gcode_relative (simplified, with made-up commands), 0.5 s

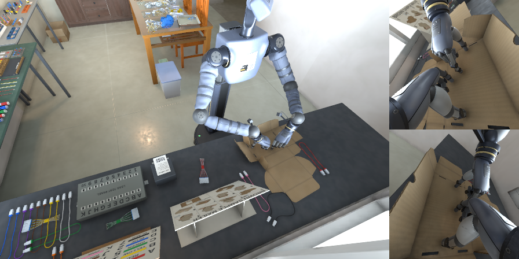R 490 -56 16, 1 1 -100, 35 94 1, 53, tips 15 -1 124, 15 90 126, 6 44 75, -10 40 66, -22 39 60. L 524 48 16, 2 0 -100, -34 94 -1, 53, tips 14 1 124, 14 -90 125, 6 -44 73, -10 -40 65, -22 -39 59. Base. Camera 848 -732 1012, -54 28 -80, 44 90 2

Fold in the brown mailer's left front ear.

T1 G91 G1 X-0.3 Y0.3 Z-2.3 A0.0 B0.0 C0.0 S38.8
T1 M100 (thumb) 0.2 4.2 0.2
T1 M100 (index) 0.5 -3.1 0.4
T1 M100 (middle) 0.0 0.1 -5.8
T1 M100 (ring) 0.2 0.5 -4.5
T1 M100 (little) 0.1 1.1 -3.9
T2 G91 G1 X-4.3 Y3.5 Z47.6 A-0.8 B0.4 C0.6 S43.5
T2 M100 (thumb) -0.1 -4.2 -3.9
T2 M100 (index) -0.9 8.4 -11.9
T2 M100 (middle) 0.0 0.1 1.6
T2 M100 (ring) 0.2 0.0 1.4
T2 M100 (little) 0.9 0.0 1.0
